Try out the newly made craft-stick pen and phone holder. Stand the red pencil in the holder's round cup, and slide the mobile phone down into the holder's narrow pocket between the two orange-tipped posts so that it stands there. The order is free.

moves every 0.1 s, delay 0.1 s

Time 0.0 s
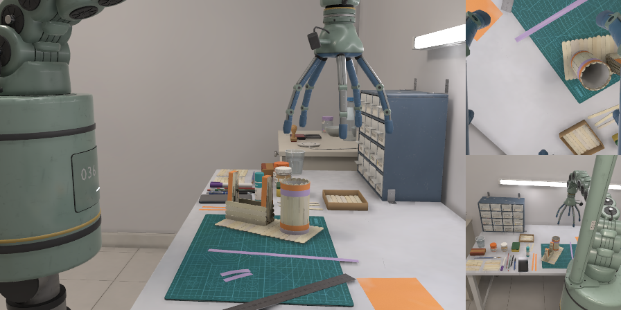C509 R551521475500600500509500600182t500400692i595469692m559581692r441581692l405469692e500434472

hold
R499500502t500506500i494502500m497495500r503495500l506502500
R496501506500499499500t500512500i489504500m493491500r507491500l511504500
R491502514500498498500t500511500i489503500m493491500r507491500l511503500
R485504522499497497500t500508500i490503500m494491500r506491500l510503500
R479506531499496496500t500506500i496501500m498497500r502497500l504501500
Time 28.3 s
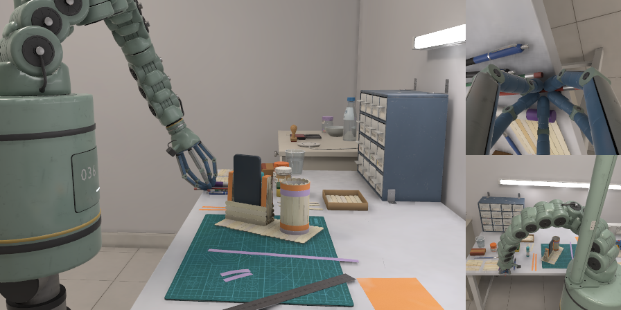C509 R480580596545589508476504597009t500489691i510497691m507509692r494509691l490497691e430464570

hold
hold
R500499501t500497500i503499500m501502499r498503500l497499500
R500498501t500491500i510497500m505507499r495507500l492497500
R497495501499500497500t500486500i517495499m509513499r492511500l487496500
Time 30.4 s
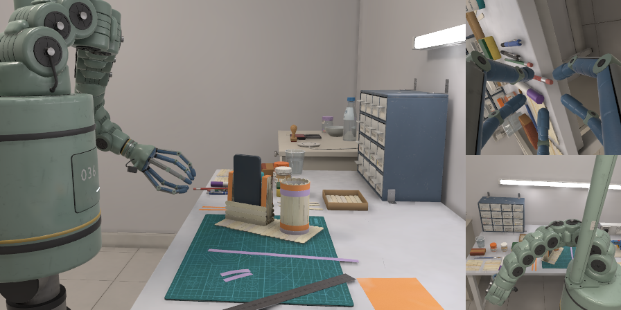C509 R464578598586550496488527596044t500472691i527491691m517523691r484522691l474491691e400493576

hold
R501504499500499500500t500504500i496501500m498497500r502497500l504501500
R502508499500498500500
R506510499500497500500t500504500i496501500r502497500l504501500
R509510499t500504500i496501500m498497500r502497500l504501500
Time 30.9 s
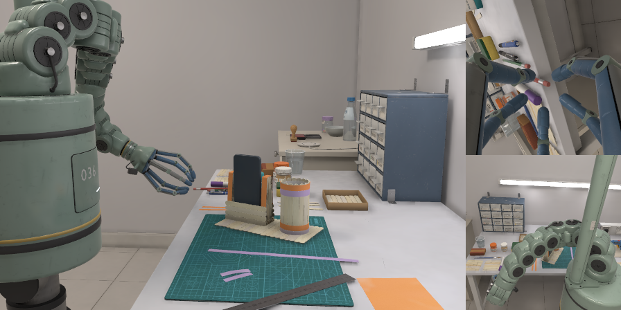C509 R465580598587550498487527595037t500476691i523492691m515520691r485520691l477492691e401495576

R512507499500499500500t500504500i496501500r502497500l504501500e500502507
R513504499t500504500i496501500m498497500r502497500l504501500
R510501500500499500500t500504500i496501500m498497500r502497500l504501500
R507502500t500504500i496501500r502497500l504501500
Rt500504500i496501500m498497500r502497500l504501500
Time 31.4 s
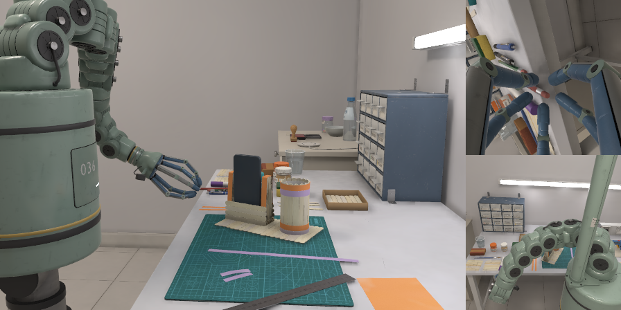C509 R471584597587550500485527595026t500482691i518494691m512516691r489516691l483494691e403496578

Rt500504500i496501500m498497500r502497500l504501500
Rt500504500i496501500r502497500l504501500
Rt500504500i496501500m498497500r502497500l504501500
Rt500504500i496501500m498497500r502497500l504501500
Rt500504500i496501500r502497500l504501500
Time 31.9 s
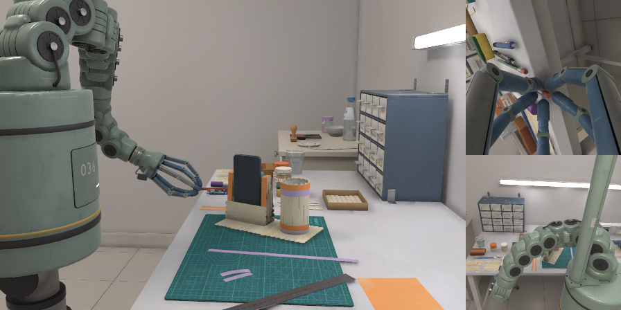C509 R471583597587550500484527595016t500488691i512496691m509513691r492512691l488496691e403496578

Rt500504500i496501500m498497500r502497500l504501500
Rt500505500i496501500m498497500r502497500l499500500
Rt500505500i495502500r502497501
Rt500500499i499500499m500501500r503496500
Rt500515492i480507489m488484491r512483490l521507490
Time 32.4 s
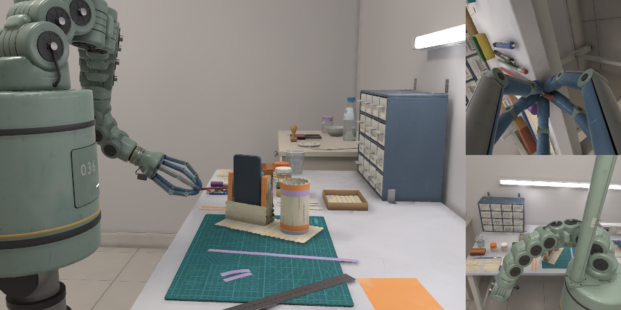C509 R471583597587550500484527595008t500492693i509497693m507510692r494508692l489496691e403496578

Rt500528485i463512478m478469480r522470478l538512479
Rt500536479i453515468m472462471r528462468l544514471
Rt500537478i451516466m472461469r529461468l545515470
R500500500t500539476i448517462m470458465r530459464l548516466
R499495500m470458465
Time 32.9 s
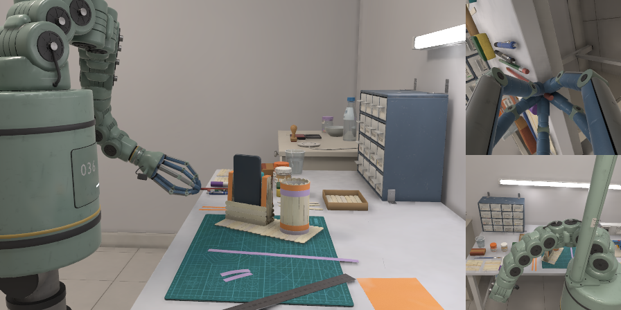C509 R471583597587549500485527595002t500494690i507498691m505508690r496506690l494498690e403496578

R498488500t500538477m470458465
R497476500i449517463r531459464
R497465499
R501455497500501502500
R506451495500501504500
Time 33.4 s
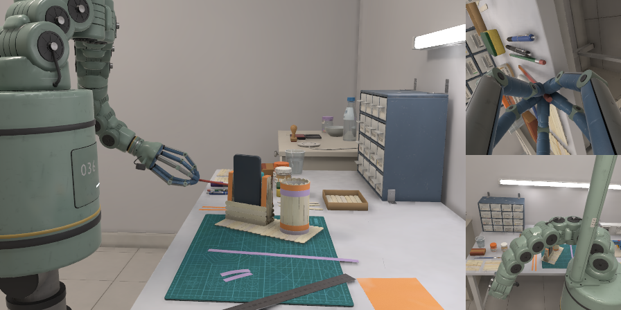C509 R470571597586550501484526595002t500495690i506498690m505507690r496506690l494498689e398480577

R517451490499501507500
R526454486499501510500
R535458483500501512500
R540461480500501514500
R544463479500501515500
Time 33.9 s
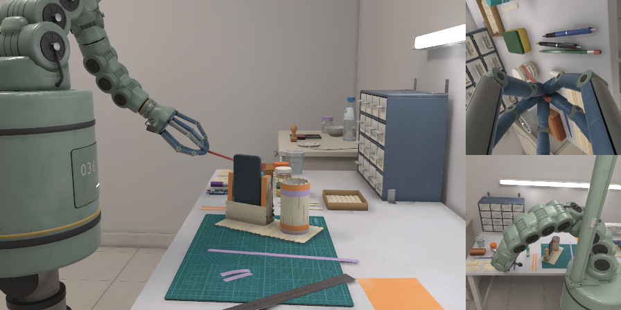C509 R482548590577564501479523595002t500495690i506498690m505507690r496506690l494498690e405448572

R545465479500501515500
R546466479500500514500
R546467480500500514500e575452462
R547468479500500514500i450517464m471458466r532458464l547515467e572461456
R548468479500500514500i450517464m471458466r532458464e565471454
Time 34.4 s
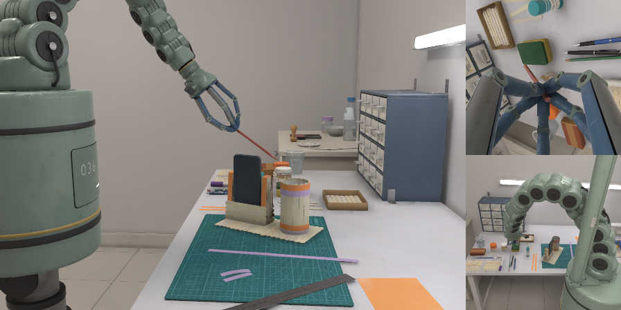C509 R503532580558581501475517595002t500495690i506498690m505507690r496506690l494498689e436424559

R544468475500500513500i450517464m471458466r532458464e553478455
R537472471500499513500i451517464m471458466r532458463
R527475463500499512500i451517464m471458466r532458463
R519478455499499511500t500537478i451517464m471458466r532458463
R511480449499499511500i451517464m471458466r532458463
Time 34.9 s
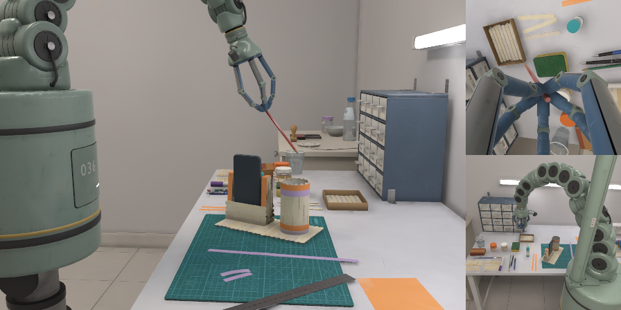C509 R524515563532595502471508595002t500495690i506498690m505507690r496506690l494498689e467412529

R505482446499500512500i451517464m471458466r532458463
R504482444499500511500i451517464m471458466r532458463
R503483444499500511500i451517464m471458466r532458463
R503486444498500511500i451517465m471458466r532458463
R503490444498499511500i451517465m471458466r532458463
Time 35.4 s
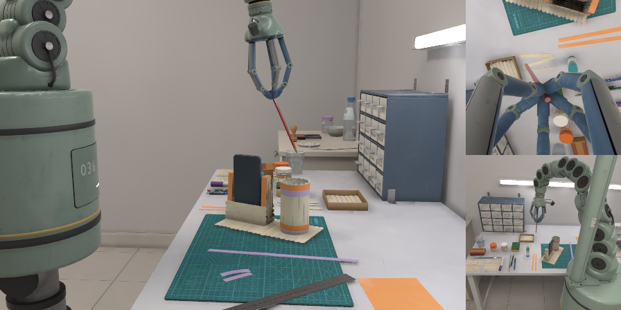C509 R525506533511599504470500595002t500495690i506498690m505507690r496506690l494498689e474409506

R501497445498499509500i451517465m471458466r532458463
R499504446498500508500i451517465m471458466r532458463
R499507451498500506500i451517465m471458466r532458463
R497510459498500504500i451517465m471458466r533458463
R497510471498500502500i451517465m472458466r533458463e502509487
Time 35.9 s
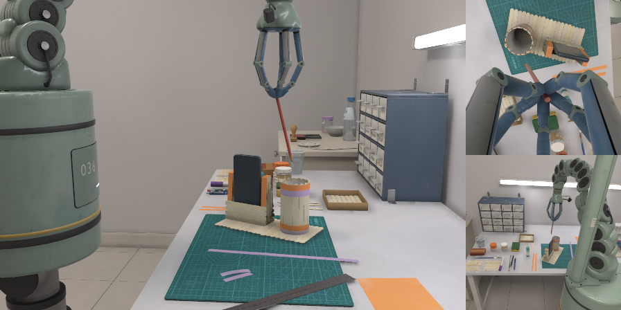C509 R525506507497600503469496595001t500495690i506498690m505507690r496506690l494498689e479411494

R498507482499500502500i451517465m472458466r533458463e501507493
R499503492i451517464m472458466r533458462e502502497
Ri451517464m472458466r533458462e501501501
R500500500i451517465m472458466r533458462
R501500501499499500500t501537478i451517465m472458466r533458462
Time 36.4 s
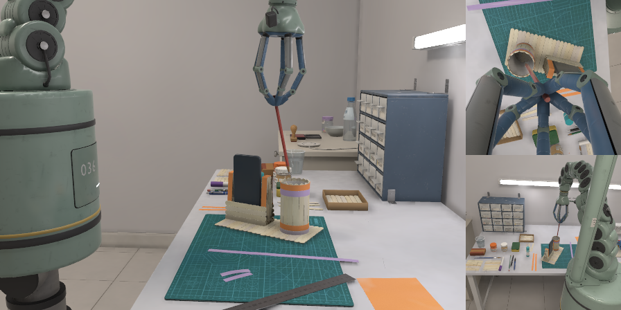C509 R523509498494600502469496595001t500495690i506498690m505507690r496506690l494498689e479414489

Rt501537478i451517465m472458466r533458462
R500500500t501537478i451517465m472458466r533458462
Rt501537478i451517465m472458466r533458462
R500503499501501500500t501537478i451517465m472458466r533458462
R501508499502501500500t501537478i451517465m472458466r533458462e501510497
